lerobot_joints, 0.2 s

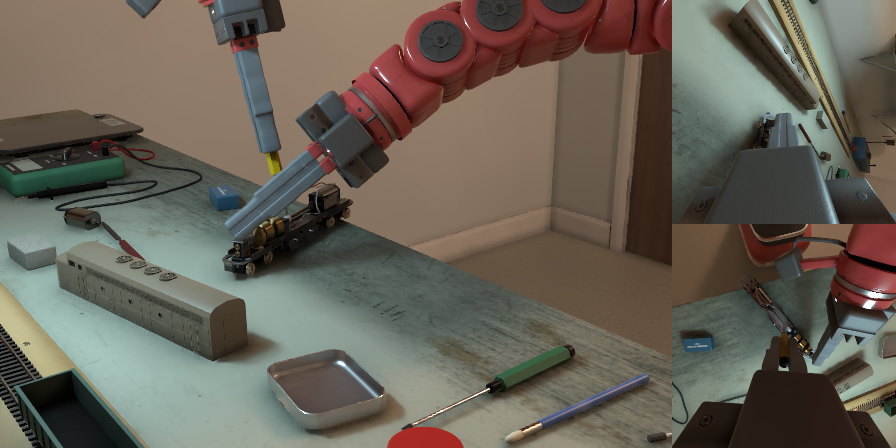R joints 68 29 -34 -4 10 -26 -161, 586 -247 955, -9 22 -97, 35 92 17, 10. L joints -28 9 -10 15 -47 -12 110, 654 -185 899, 79 -23 -57, 44 -44 78, 0. Torso joints 831. Camera 991 447 1140, -54 -78 -32, -82 58 -3
{"right_j1.pos": 67.6, "right_j2.pos": 28.9, "right_j3.pos": -34.4, "right_j4.pos": -4.2, "right_j5.pos": 9.9, "right_j6.pos": -25.8, "right_j7.pos": -161.4, "right_grip.pos": 12, "left_j1.pos": -28.3, "left_j2.pos": 8.9, "left_j3.pos": -9.5, "left_j4.pos": 14.7, "left_j5.pos": -47.4, "left_j6.pos": -12.5, "left_j7.pos": 110.2, "left_grip.pos": 0, "t1.pos": 830.7}

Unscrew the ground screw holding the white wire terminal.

{"right_j1.pos": 67.4, "right_j2.pos": 29.2, "right_j3.pos": -34.4, "right_j4.pos": -4.4, "right_j5.pos": 10.6, "right_j6.pos": -25.6, "right_j7.pos": -157.6, "right_grip.pos": 1, "left_j1.pos": -28.2, "left_j2.pos": 8.9, "left_j3.pos": -9.5, "left_j4.pos": 14.6, "left_j5.pos": -47.3, "left_j6.pos": -12.5, "left_j7.pos": 110.3, "left_grip.pos": 0, "t1.pos": 830.5}
